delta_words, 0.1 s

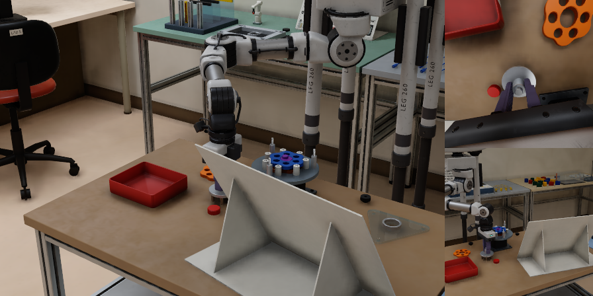R -10 765 1519, 0 100 0, 56 0 83, 24. Base. Camera 1591, -1 40 92, 100 1 0

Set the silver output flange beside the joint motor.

R down 1 tipaway 0 open 13 B500500500
